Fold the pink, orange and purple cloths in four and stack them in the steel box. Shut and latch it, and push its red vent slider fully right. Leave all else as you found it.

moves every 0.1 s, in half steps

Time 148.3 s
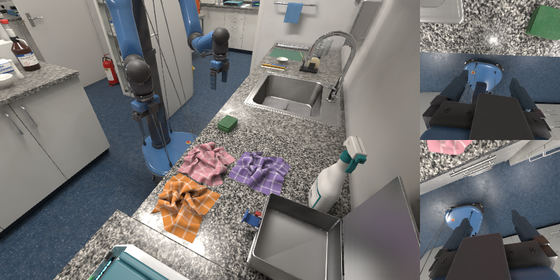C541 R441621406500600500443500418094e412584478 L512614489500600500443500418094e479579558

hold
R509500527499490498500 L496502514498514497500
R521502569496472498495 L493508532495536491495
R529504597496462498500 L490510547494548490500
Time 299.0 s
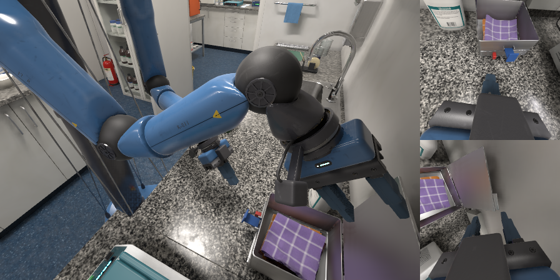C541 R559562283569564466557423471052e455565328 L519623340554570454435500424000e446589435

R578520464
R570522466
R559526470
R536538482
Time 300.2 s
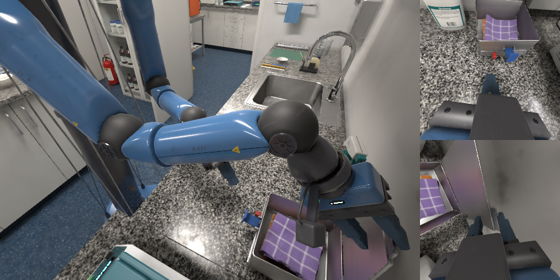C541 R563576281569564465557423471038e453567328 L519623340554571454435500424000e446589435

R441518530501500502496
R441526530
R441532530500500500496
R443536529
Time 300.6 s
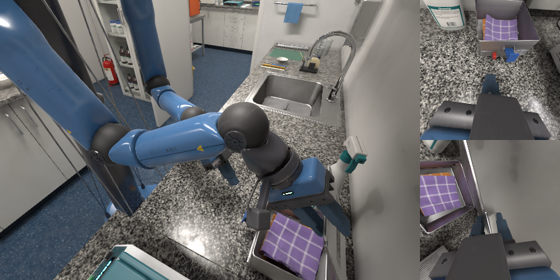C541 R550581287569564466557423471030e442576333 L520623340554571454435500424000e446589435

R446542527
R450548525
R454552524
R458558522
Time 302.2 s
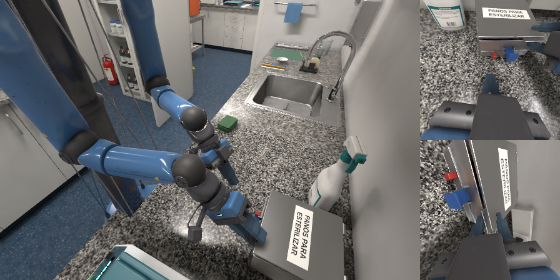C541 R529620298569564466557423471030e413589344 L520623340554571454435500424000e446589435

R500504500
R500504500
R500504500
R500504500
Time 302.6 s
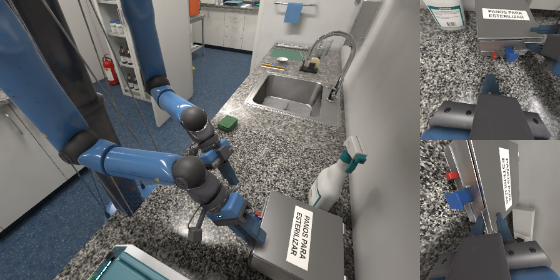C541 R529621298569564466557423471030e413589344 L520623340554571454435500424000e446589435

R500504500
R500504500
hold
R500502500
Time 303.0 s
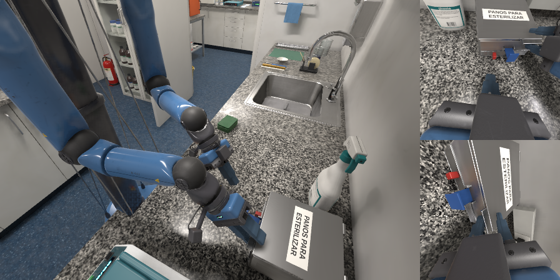C541 R529622298569564466557423471030e413589344 L520623340554571454435500424000e446589435

hold
hold
hold
R480490509
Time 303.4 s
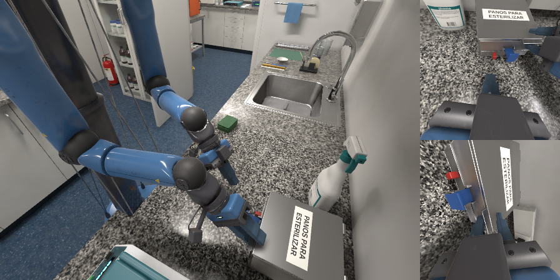C541 R528621298569564466557423471030e413589344 L520623340554571454435500424000e446589435

R468480516500498500487
R487464510499496503500 L498502497
R520454498501490506482 L498506489
R553468492505478516500 L498516473
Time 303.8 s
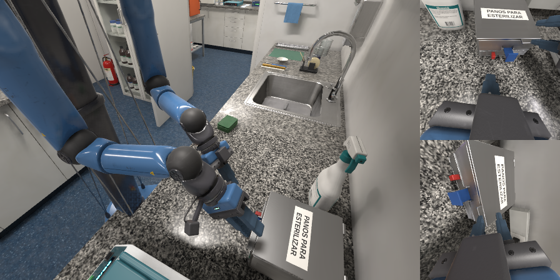C541 R528614299568567470562426474020e412589344 L519624338554570454435500424000e446588434

R576492488505466525480 L496528458
R590504487505458529500 L494532450499500498500
R588506488505456529494 L494534450
R580506490506458526500 L495532452
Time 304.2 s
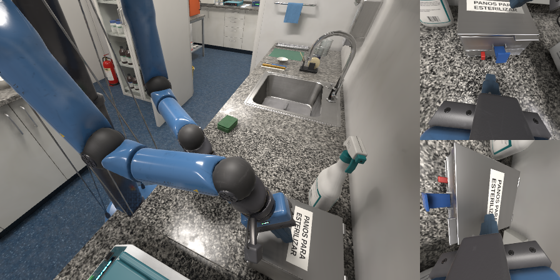C541 R548615297558581493581442494000e437579333 L518632327555570454435501424000e449587427

R566508494504464523500 L500530456
R537518497502478515500 L511526459497500499500
R510532501501492506500 L523518464
R495540503501498502500 L523498475500500500500
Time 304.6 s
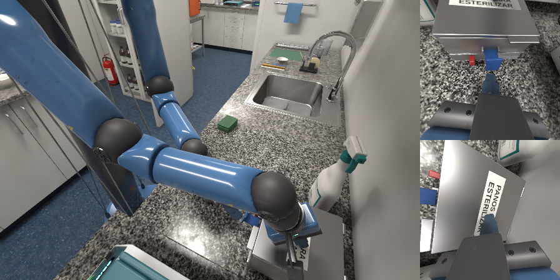C541 R555620296550587503586450505000e452567326 L522636319555569453435500424000e453583417

R489538504 L519478484
R485538506 L516464491501500502500
R482542508 L521454488
R480544509 L532458484500500500500
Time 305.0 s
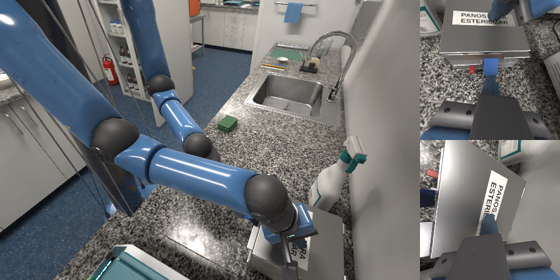C541 R555621296554584501584446506000e450568327 L524628317554570454435500424000e455581414

R478544510 L532472484
R477542511 L529480486501500502500
R473542513 L525490488
R471542514 L527494487
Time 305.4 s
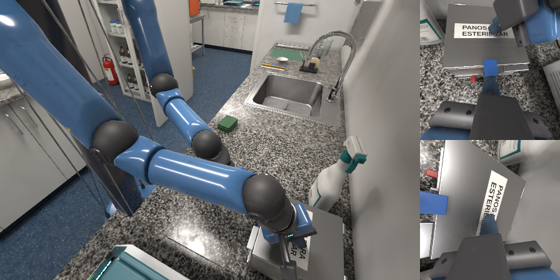C541 R554620296555583501583445506000e449570327 L529625314553571454435500424000e459578411

R470544515 L532494484
R470546515 L536492482
R473548513 L539490480
hold
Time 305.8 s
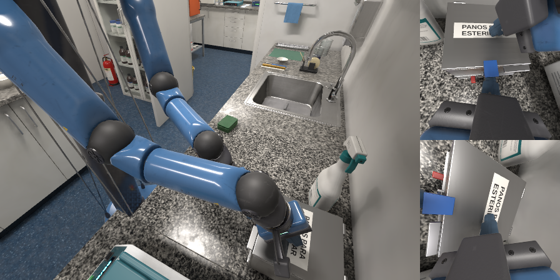C541 R552620297556583501583444506000e448571328 L530626314553572455435500424000e460577409

R480548509
hold
hold
hold
hold
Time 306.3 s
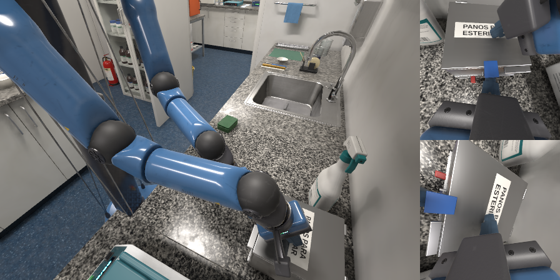C541 R553620298555584501583445506000e448571328 L531626315553572455435500424000e461577409

R487536505 L509490495
R492530502 L491496512
R494526501 L486508536
R497524499 L494528557
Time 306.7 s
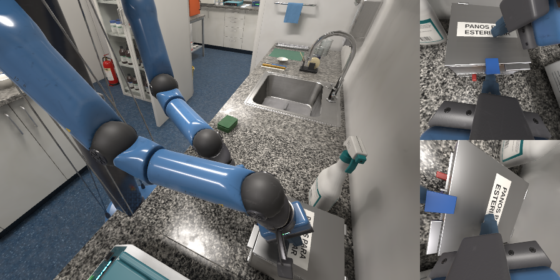C541 R553620298552585502585448505000e449570328 L529626318554571454435500424000e458580414

R499524498 L518544563
L538552561
R497524499 L544550539
L539538512
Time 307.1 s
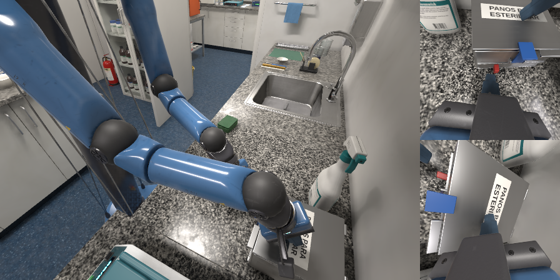C541 R553620298552586502585448505000e449570327 L535636331554570454435500424000e457583421

L520522483
L501512462
L487506450
L479504445
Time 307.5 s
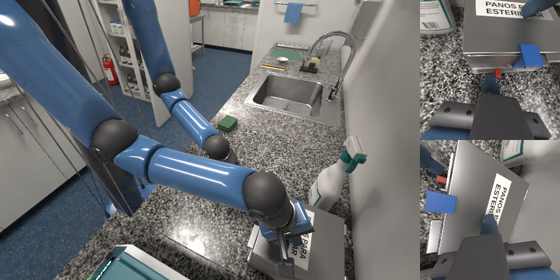C541 R553620298552586502586448505000e449570327 L536639325554570454435500424000e460580415

L477502444
L476502447
L477502449
L480502454
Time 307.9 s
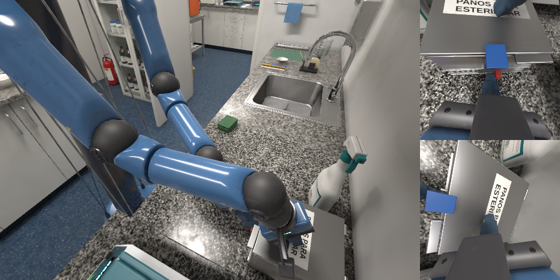C541 R553620298551586502586448505000e449570327 L530639313554570454435500424000e461576407

L486502464
L492502475
L496502486
L498502489
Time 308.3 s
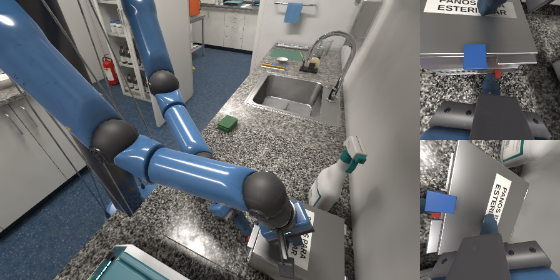C541 R553620298551586502586448505000e449570327 L528639309554571455436500423000e461573402

hold
hold
R494496501 L494494510
R486470504502500503518 L486482531500502500518
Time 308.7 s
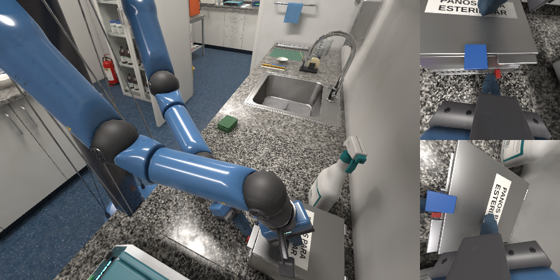C541 R552620298551586503586449505000e449570327 L527638309554571454436500423000e460574404

R473444502 L476468551
R459428501500500500540 L467458563500500500540
R446428503500500500540 L461450569500500500540
R443432501500500500540 L459448568500500500540
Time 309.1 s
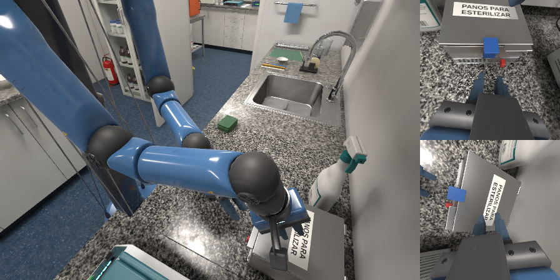C541 R544606298550586503586450505030e444574328 L521630321554571454435500424035e453584419

R452448498500500500530 L468458556
R467466496 L478472538500500500500
R486484496 L492488518
R497496499 L499498505
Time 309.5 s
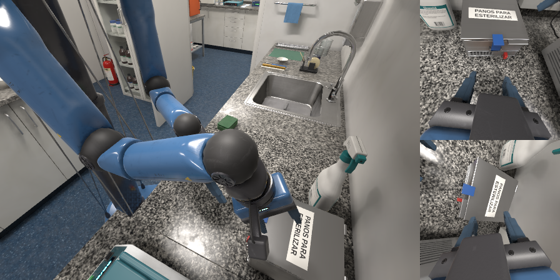C541 R536598297550586503586449505060e440576329 L515623331554571454435500424060e448587429

hold
hold
hold
R498500501
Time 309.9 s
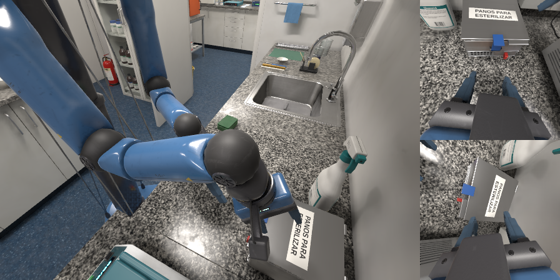C541 R537598297550586503586450505060e440576328 L516623331554571454435500424060e448587429

hold
hold
hold
R498500501
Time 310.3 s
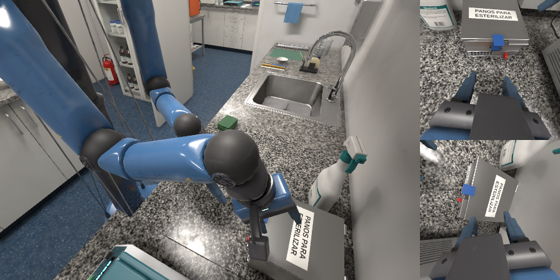C541 R536598297550586503586450505060e440576329 L516623331554571454435500424060e448587429

hold
hold
hold
hold
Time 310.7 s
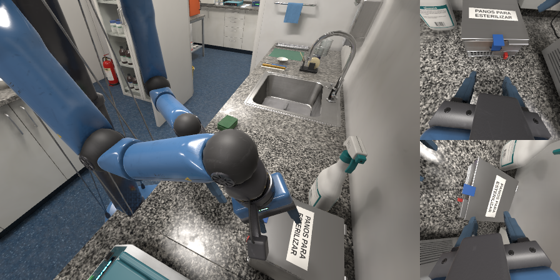C541 R536598298550586503586450505060e440576329 L516623331554571454435500424060e448587429

hold
hold
hold
hold
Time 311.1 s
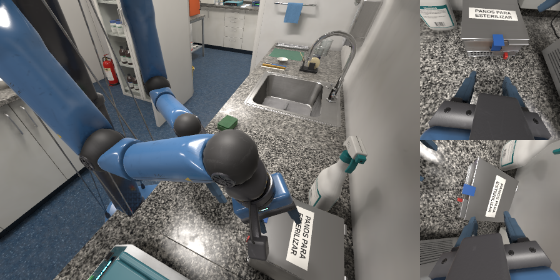C541 R536598297550586503586450505060e440576329 L516623331554571454435500424060e448587429

done
